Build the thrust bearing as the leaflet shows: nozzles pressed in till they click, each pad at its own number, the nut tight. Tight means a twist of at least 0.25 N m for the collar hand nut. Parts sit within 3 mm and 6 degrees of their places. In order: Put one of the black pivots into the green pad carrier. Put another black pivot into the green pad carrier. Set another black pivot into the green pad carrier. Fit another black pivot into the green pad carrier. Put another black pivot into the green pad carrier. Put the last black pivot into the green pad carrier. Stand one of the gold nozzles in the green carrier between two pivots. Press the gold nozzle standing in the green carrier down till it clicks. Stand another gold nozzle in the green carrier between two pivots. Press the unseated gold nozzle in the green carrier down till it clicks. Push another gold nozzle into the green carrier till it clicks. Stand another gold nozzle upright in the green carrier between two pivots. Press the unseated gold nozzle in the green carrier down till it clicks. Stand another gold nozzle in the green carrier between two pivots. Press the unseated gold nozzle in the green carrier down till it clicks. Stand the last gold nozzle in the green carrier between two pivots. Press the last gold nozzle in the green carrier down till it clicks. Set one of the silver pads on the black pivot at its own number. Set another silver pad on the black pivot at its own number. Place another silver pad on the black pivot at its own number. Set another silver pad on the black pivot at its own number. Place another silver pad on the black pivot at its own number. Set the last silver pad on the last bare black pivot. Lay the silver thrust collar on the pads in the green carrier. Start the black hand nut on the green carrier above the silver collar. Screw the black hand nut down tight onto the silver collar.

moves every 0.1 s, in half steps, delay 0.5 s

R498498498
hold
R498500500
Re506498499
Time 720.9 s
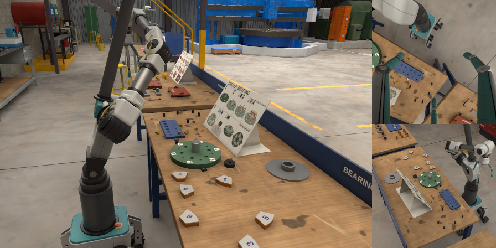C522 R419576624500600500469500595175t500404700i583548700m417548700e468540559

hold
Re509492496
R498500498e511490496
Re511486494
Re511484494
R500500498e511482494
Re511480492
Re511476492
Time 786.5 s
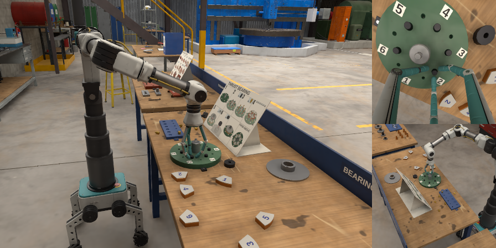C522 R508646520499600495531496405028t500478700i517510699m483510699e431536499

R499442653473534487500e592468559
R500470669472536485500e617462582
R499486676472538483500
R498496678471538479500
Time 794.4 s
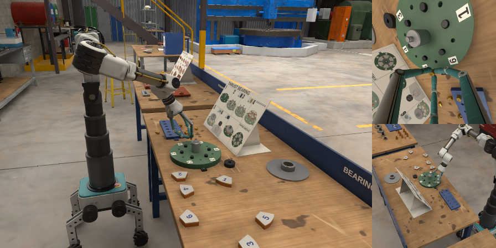C522 R506640557547588512430528566011t500486699i506504699m488508699e415537492

R498506500498500502500
R498514500497500505500
R498520500
R498522500
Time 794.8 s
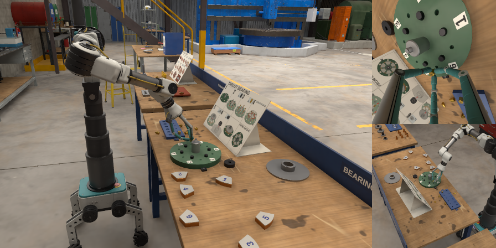C522 R506641554548587515432525569011t500486699i506504698m488507699e411538491

R498516500
hold
Rt500506498m507493497
Rt500507498m508493497
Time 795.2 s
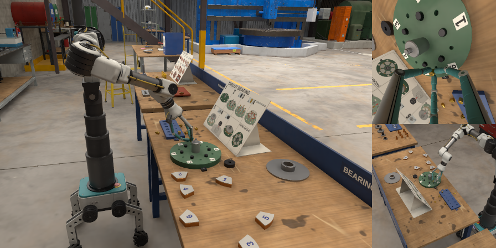C522 R505642554547587515432525569011t500486699i506504698m488507699e411538491

Rt499508498i498498500m509492497
Rt499508497i497498499m510492496
R496504501498500500500t499510497i495497499m512490496
R496510503494500499500t499512496i493495497m514489494
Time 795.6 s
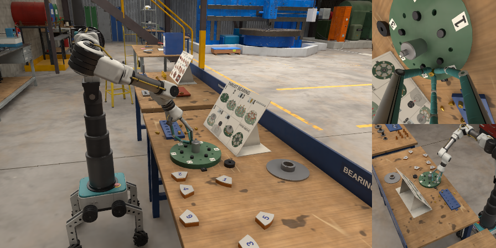C522 R506645554546588514432525569011t500486699i506503698m487507699e414538492

R495516505491500496500t499512496i493495497m515488494
R495516505t499512496
Rt499511497i494496498
hold
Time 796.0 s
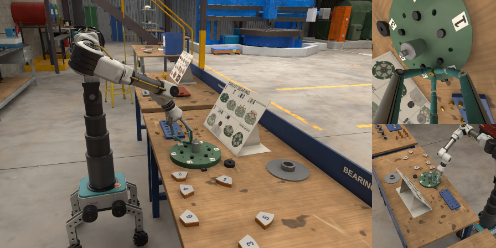C522 R506645554546588514432525569010t500486699i506503698m487507699e414538492

hold
Rt499511496i496497499m515490494
hold
Rt499509497i497498499m512493495
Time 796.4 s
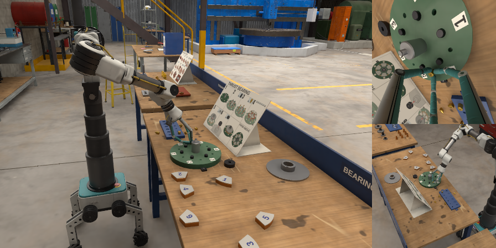C522 R506646554548587511432528568009t500487698i504502697m487506699e415538492

R498502500t500503500i499499500m504497499
R498496500t500499500i501500500m499500500
R498494500502500500500t500498500i501501500m499500500
R500494502500500502500t500498500i502501500m499500500
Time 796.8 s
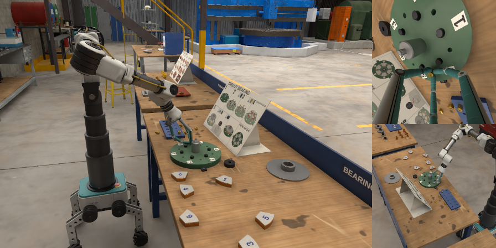C522 R505646554548587511433529568009t500486698i504502697m487505699e415538492

R505492503497502517500t500498500i502501500m498501500
R511488506491502537500t500495500i507504501m495503500
R518482509487500554500t500494501i512507502m494504500
R521476512487500564500t500496501i511506502m497503500
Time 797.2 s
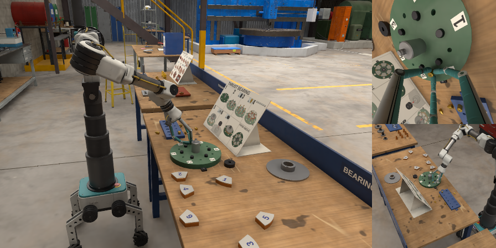C522 R505646554548587511433529568010t500486699i504502697m486506699e415538492

R521464512487498564500i507504501
R519458512487500558500i503502500m501500500
R513462512492498540500i502501500m501500500
R506476509495500524500t500499500
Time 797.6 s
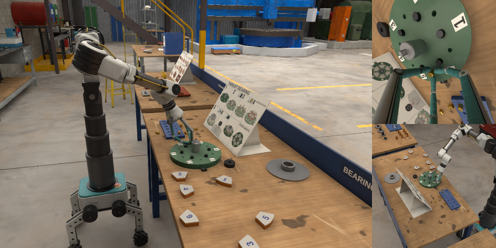C522 R506646554542590509431525568017t500482699i507504697m483508699e418537493

R499488504
R496494501
R496496501500500500500
hold
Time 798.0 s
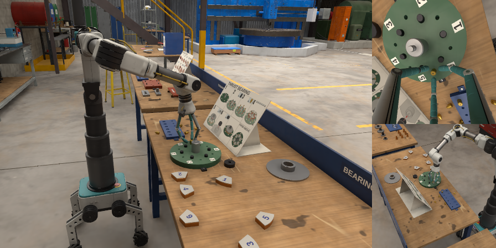C522 R507642554510599502426506567031t500478699i518510699m480511699e436535502

Rt500503500i498499500m502499500
Rt500505500i496498500m504498500
Rt500505500m504498500
R498498500t500505500i497498500m504498500
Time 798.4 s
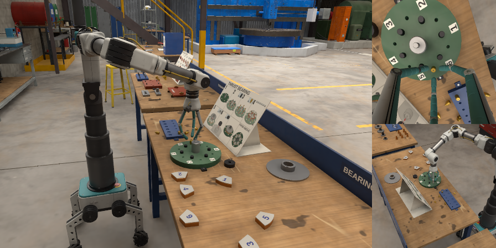C522 R507640555499600500426499567032t500477700i519511699m480511699e441534505

R498500500500502500500t500505500i497498500m504498500
Rt500505500i497498500m504498500
Rt500505500i497498500m504498500
R498498502500502500500t500505500i497498500m504498500
R498498502t500505500i497498500m504498500
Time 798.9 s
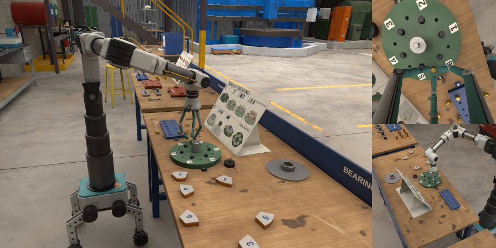C522 R508640555500600501426499567023t500482699i515509699m484509699e441534505

R498498502500502500500t500505500i497498500m504498500
Rt500505500i497498500m504498500
R498500500500502500500t500505500i497498500m504498500
R498502500t500503500i497498500m504497500
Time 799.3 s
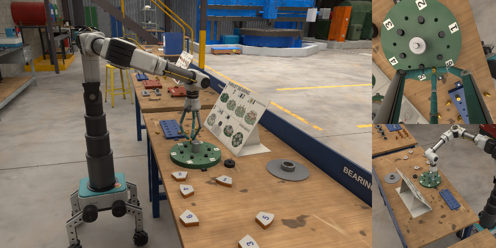C522 R508640555500600501426499567012t500489700i512507699m489506699e441534505

R496504501i496498501m504497500e504496501
R494508501i496498500
R494510501i495497500
R494518499t500506498i494497497m507495497
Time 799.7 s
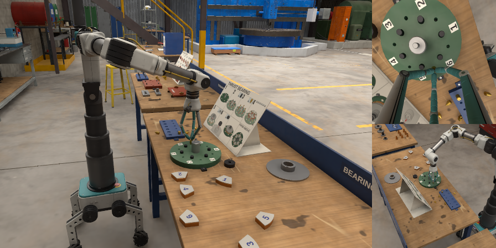C522 R508640555499600501427499568002t500495700i508504699m493504699e441534505

R492524500t500509497i490494495m511493495
R491530498
R491530498
hold
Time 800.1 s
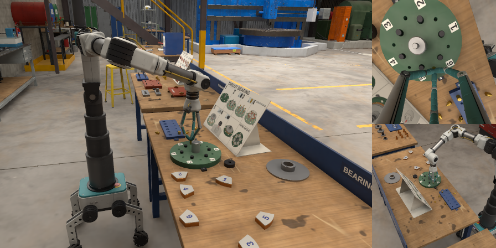C522 R508641555500600501427499568000t500495700i506504700m494504701e442534505

hold
hold
R495498497
R495474497
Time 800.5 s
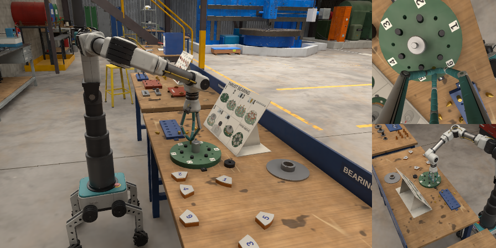C522 R507642555500600501427500568000t500497699i506504699m495504700e442534506

R495436497
R496400499
R494378501t500509497i490494496m511492495
R495376503t500510496i488493495m513491494
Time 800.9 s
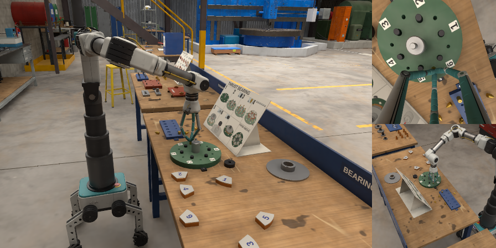C522 R507643555500600501427500568000t500497699i506504699m495504700e442534506

R496392503t500511495i487492494m514490493
R496412503t500512495i486491494m516490493
R496444501t500513495i485490493m517489492
Rt500510496i488492495m513491494
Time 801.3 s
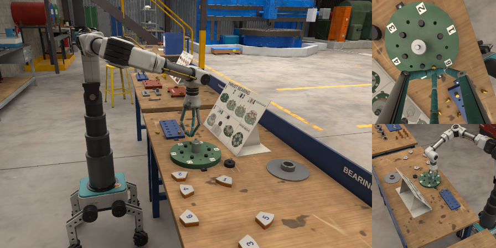C522 R507634554500600501427499568000t500497700i506504699m495504700e440533504

Rt500504498i495497498m506495497
Ri496497498
Rm505496497
hold
